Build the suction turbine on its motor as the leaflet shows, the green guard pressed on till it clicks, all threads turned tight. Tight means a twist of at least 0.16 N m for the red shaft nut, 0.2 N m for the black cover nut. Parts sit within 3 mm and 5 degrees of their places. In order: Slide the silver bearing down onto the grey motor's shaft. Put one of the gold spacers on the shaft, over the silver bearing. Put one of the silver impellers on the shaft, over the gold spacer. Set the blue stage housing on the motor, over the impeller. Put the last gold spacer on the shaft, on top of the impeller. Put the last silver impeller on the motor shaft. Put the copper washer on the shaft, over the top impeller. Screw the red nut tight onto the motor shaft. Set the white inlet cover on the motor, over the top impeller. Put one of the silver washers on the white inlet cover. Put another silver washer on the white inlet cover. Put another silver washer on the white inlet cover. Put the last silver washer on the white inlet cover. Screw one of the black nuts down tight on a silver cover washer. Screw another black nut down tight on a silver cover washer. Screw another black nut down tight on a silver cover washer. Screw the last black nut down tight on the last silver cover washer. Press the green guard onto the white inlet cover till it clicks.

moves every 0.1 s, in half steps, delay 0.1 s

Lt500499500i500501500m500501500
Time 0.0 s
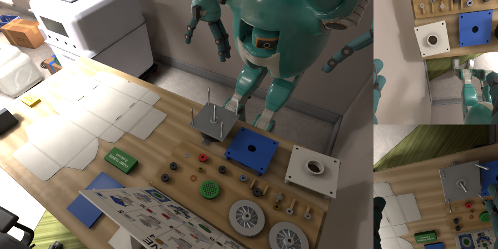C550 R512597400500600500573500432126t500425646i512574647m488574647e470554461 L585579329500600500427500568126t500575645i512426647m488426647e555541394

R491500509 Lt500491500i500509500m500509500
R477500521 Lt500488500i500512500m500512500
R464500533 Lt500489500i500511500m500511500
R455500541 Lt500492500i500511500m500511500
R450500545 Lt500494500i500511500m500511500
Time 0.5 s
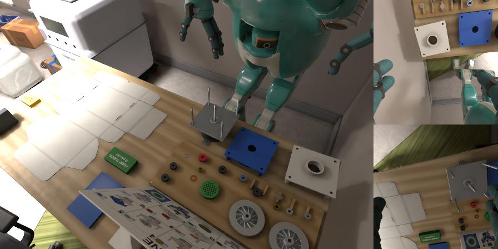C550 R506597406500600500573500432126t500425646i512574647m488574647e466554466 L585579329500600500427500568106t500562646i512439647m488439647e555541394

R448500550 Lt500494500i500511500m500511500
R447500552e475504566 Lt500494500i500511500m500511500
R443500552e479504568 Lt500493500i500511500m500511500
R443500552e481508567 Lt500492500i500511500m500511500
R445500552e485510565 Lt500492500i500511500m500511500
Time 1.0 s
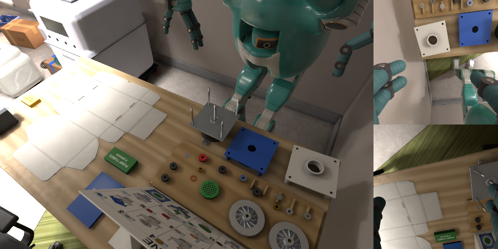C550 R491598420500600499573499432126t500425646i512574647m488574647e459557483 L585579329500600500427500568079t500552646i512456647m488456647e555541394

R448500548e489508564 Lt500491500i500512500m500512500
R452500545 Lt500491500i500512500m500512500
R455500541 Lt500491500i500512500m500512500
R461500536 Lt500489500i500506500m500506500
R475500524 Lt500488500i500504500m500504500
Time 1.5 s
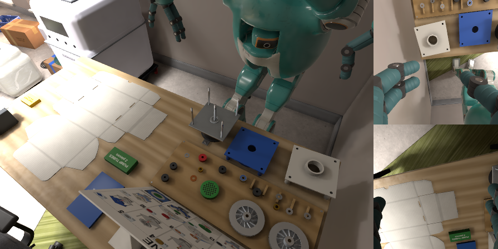C550 R477598432500600499573499432126t500425646i512574647m488574647e456559500 L585579329500600500427500568049t500539646i512473647m488473647e555541394

R491500509 Lt500488500
Lt500494498i500506498m500506498
Lt500483494i500515495m500515495
Lt500498500i500499500m500499500
Li500495502m500495502 B501498501
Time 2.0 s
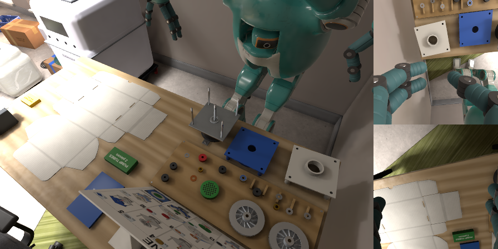C550 R475598434500600500573500432126t500425646i512574647m488574647e456560504 L585579329500600500427500568020t500520643i512483644m488483644e555541394

B504494504
B508487508
Li500499500m500499500 B511481512
R494502501 B515476515
B517472517
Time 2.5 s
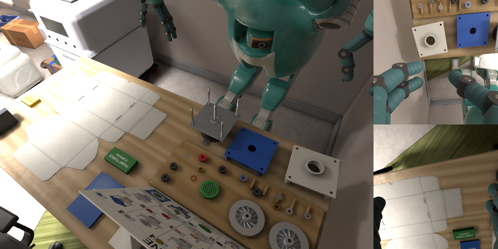C550 R469598433500600500575500434126t500425646i512574647m488574647e450560502 L582579330500600500425500566031t500525646i512476647m488476647e551541395

B519469519
B520467521
B521466521
B521467521
B519469520
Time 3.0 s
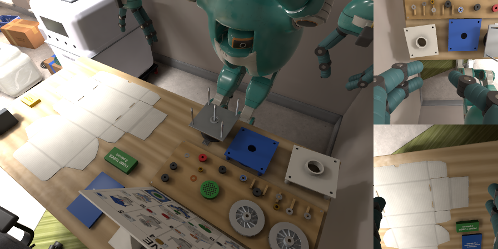C550 R452598427500600500580500440126t500425646i512574647m488574647e428560495 L573579334500600500420500560032t500525646i512476647m488476647e538541396

B517472518
B514476515
B511482511
B508487508
B504493504
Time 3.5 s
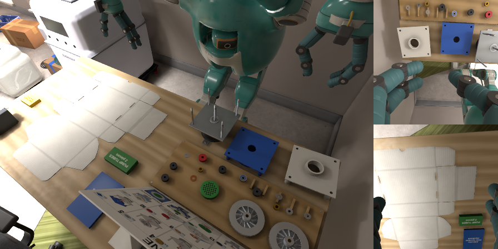C550 R440598422500600500583500444126t500425646i512574647m488574647e410560488 L565579336501600500417500556032t500525646i512476647m488476647e526541396

hold
hold
hold
hold
hold
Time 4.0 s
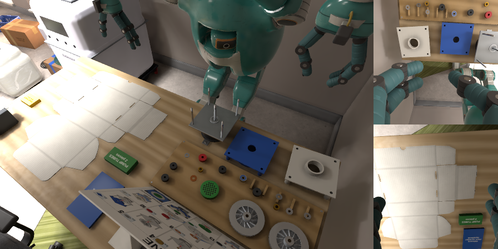C550 R439598422500600500583500445126t500425646i512574647m488574647e409560488 L565579336500600500417500555032t500525646i512476647m488476647e525541396

hold
hold
R500502500 L500502500
R500512498e492532487 L500512498e486546476
R500530498502500500500e486570474 L498530498502500500500e479596450
R500546498e484592470 L497546496e482616446
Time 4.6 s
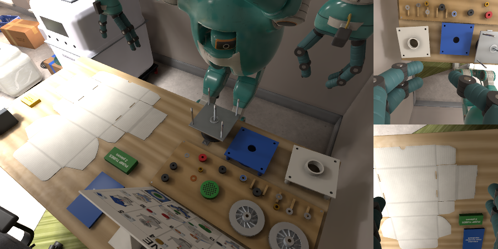C550 R439600422500600500583500445126t500425646i512574647m488574647e408563487 L565581336501600500417500555032t500525646i512476647m488476647e524545394

R500550498e486594472 L500550498e488598461
R500548502e488590475 L500548502e491568481
R500546502e491574481 L501544504e493550493
R500538500e494554489 L500536502e495538497
R502522500e497534492 L502522500498500500500e500526498
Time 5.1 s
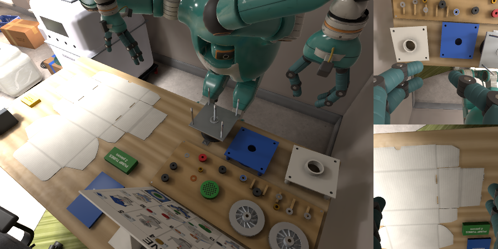C550 R439613422500600500583500445126t500425646i512574647m488574647e404587480 L565595336501600501417500555032t500525646i512476647m488476647e520568385

R502504502498500500500
L502500502
hold
hold
hold
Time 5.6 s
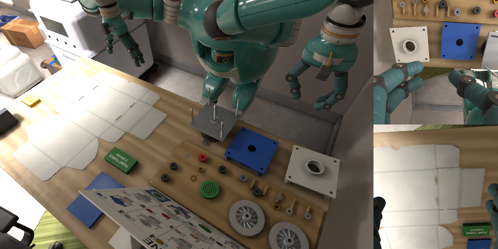C550 R439615422500600499583499445126t500425646i512574647m488574647e404591479 L565596336501600500417501555032t500525646i512476647m488476647e520572385

hold
L500498500
L501496496498498498500
L507492491494498497500
L508488487491498495500e502512488
L510484484491498493500e502516486
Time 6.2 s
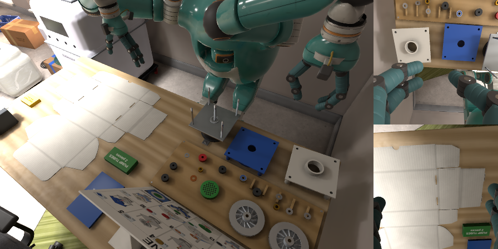C550 R439615422500600499583499445126t500425646i512574647m488574647e404591479 L566595335502600498416503555032t500525646i512476647m488476647e520572385

L513480478488498490500e504512487
L515474476484496488500e504512487
R500500500 L515470476482496488500e506516483
L514466474480498485500e505520481
L514462470479498481500e505524481
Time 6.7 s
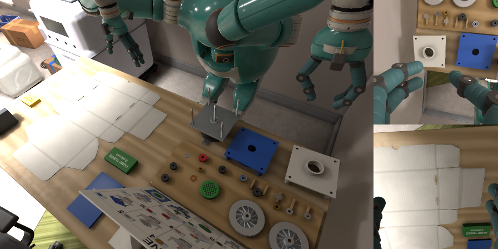C550 R439615422500600499583499445126t500425646i512574647m488574647e404591479 L570589329511598485416517551032t500525646i512476647m488476647e521575381

L512456470479498479500e509524479
L508452471477500477500e509524479
L504448469476500475500e509528479
L498446468476502471500e512532474
L489446467477504467500e509536479
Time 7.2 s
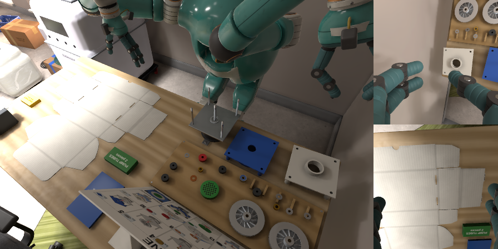C550 R439615422500600499583499445126t500425646i512574647m488574647e404591479 L573576320531588465422545544032t500525646i512476647m488476647e523582375

L481446468477504465500e511538478
L470450470479506463500e513540476
L459456467482508460500e517542475
L449462467484510458500e517542477
L441474466486512456500e519548477
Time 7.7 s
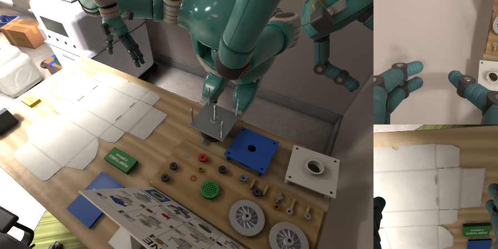C550 R439615422500600499583499445126t500425646i512574647m488574647e404591479 L566561311555564447446576535032t500525646i512476647m488476647e527592368

L432484463488514455500e523548477
L427498458486514460500e527548476
L432506449480516471500e540544470
L446508445474522489500e552534466
L460508449473524506500e556524468
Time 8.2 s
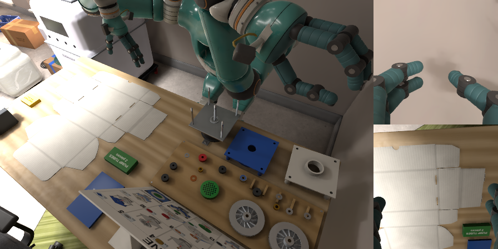C550 R439615422500600499583499445126t500425646i512574647m488574647e404591479 L548557299566531432483595527032t500525646i512476647m488476647e535605361

L468506456474526516500e558514470
L468510460476528519500e561512471
L467518464482528519500e561512475
L463528469488528518500e561506477
L462540473494526517500e562508481
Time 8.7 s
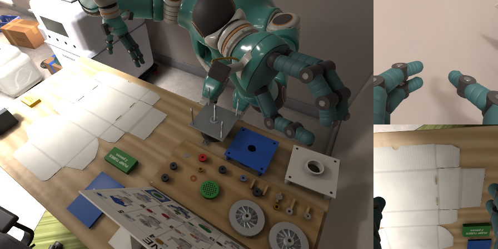C550 R439615422500600499583499445126t500425646i512574647m488574647e404591479 L537561287545521413476597511032t500525646i512476647m488476647e550609353

L463552479500524516500e560506483
L464560485506524515500e559500486
L465566493510520511500e559498490
L466566505513516506500e553490492
L468564515516512500500e540478494
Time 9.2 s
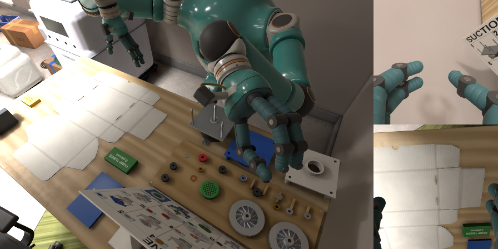C550 R439615422500600499583499445126t500425646i512574647m488574647e404591479 L526576282523527406466592518032t500525646i512476647m488476647e567610349

L476556519517508494500e534472497
L487548520515504490500e526472498
L497546519515500490500e520472499
L504544516515496490500e514474500
L510540515512496488500e518472501
